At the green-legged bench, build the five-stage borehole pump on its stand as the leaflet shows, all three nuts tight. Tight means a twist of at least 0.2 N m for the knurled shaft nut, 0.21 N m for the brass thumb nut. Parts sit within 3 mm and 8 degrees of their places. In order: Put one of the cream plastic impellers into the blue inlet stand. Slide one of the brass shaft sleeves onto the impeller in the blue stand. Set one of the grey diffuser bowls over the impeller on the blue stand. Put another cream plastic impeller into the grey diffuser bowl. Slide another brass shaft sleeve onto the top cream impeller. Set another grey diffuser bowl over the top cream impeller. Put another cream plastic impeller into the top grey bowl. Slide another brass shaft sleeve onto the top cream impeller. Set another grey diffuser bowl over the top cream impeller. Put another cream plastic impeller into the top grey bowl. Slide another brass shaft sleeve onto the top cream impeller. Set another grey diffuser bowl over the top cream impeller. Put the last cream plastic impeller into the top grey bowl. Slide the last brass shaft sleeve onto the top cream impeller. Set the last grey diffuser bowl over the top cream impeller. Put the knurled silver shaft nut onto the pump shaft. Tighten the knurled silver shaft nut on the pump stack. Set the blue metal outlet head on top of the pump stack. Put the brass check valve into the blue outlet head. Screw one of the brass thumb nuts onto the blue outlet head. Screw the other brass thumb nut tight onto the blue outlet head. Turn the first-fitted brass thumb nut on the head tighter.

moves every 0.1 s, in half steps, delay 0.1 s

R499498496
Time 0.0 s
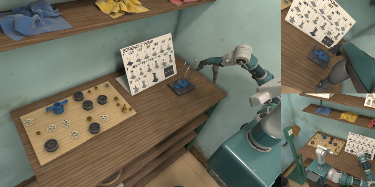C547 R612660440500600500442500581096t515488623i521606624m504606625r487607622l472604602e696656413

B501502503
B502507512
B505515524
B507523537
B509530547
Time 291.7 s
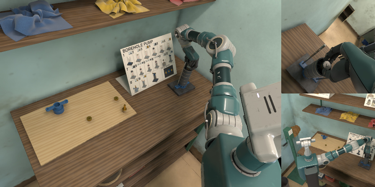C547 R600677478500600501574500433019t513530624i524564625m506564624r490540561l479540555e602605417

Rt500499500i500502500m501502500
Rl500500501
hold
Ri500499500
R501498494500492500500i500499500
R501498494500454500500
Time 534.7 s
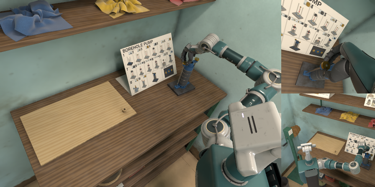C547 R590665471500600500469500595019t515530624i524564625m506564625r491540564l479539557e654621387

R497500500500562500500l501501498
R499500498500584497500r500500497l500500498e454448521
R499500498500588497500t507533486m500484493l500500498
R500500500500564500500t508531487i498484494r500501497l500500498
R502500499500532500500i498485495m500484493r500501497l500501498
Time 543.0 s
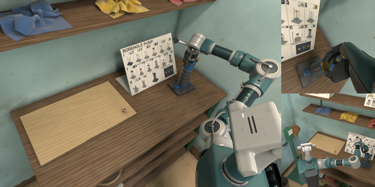C547 R590665471500600500533500594016t507531623i525563625m507563625r491540558l479541553e645613392

R496500498t499500500i500501500m499500500
Rt499499500i500501500m500501500
Rt500499500i500502500m500502500
Rt501499500i500502500m500502500
Rt501497500i500504500m500503500
Ri500503500
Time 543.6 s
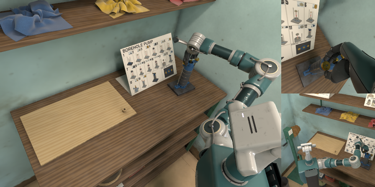C547 R590665471500600499534501594022t506528623i525565625m506566625r491540559l478541554e645613393

Ri500501500
Rt504499500i499499500r500500502l501499502
Rt506499501r500500504l500499504
Rt506500501i499500501l500499504
Rt504500501r499500504l500499504
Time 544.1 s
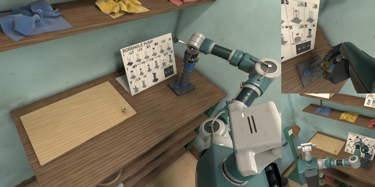C547 R590665471500600499534501594027t511525624i524567625m506568625r491540562l479540556e645613393

Rl500500502
Rt502500500
R499498498500494500500r500500501
R499498498500456500500r500500501
R500498497500416500500e548542475
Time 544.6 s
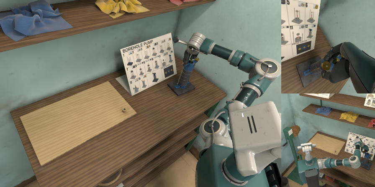C547 R589665471500600499530501595027t515525625i524568626m506568625r490540565l478539559e645613393

R504496495500398500500
R503498498501398502500
R500498500503420500500
R497500500503458500500
hold
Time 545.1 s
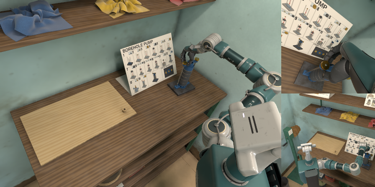C547 R590665471500600500455500589028t515525624i524568626m506568625r490540566l478539559e655625388

hold
Rt500505500i500493500m500495500
hold
Rt500505500i500493500m500495500
Rt500507498i499495498m500497498
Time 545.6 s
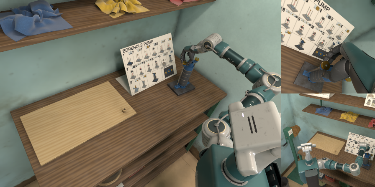C547 R590665471500600500453500588022t515527625i525565626m506565626r490540566l478539559e656626388

Rt502521493i498489496m500491496r500500498l501500498
Rt503532487i497483493m499486493r500500497
R498498497500522500500t504534485i496481493m499485493l501501497e495494504
R498498497500558500500t503534485i496480493m499484493r500500497e486480508
R498498497500588500500t504534485i496480492r500500497l501500498e472472520
R499498498500606500500l500500498
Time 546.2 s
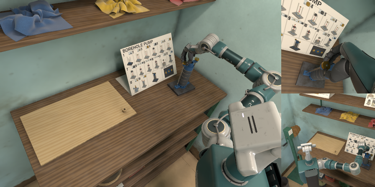C547 R589665471500600499477501597018t512531624i524563626m506564625r490540562l479540556e655624388

R500500500500600500500t510531487i496482494r500500497l500500498e447462539
R502498499502564499500t513529488i496485494m500484493l500500498
R503498498500526500500t515527489i497487495m500485493r500501497l500501498
R503498498500508500500t516526490i497488495m499486494l500501498
R502498496t511517495i498492497m499491496l500500499
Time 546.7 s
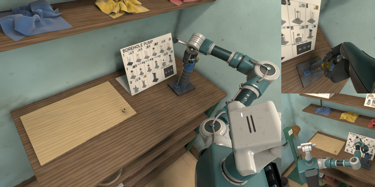C547 R589665471500600500533500594017t508530623i525561625m507565625r490541558l478541553e647617394

Rt501505499i499498499m499498499r500499501l500499501
R502498496498502501500t498500500i499500500m500501500
Rt498499500i499501500m500501500
Rt499499500i499501500m500502500
Rt500498500i500501500m500502500
